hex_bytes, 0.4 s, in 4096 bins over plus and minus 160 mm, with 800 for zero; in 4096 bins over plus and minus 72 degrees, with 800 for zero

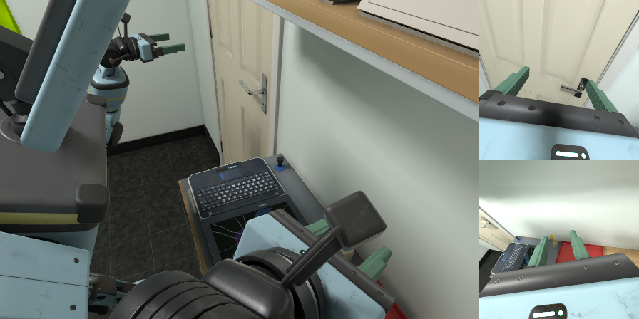R 110 260 171, 68 42 60, 65 1 -76, 40. L -229 308 970, 82 7 56, 56 3 -83, 110. Base. Camera 663, -2 65 76, 100 3 0

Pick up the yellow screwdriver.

617914C0492E6D0526A20800800800800800800000800800800
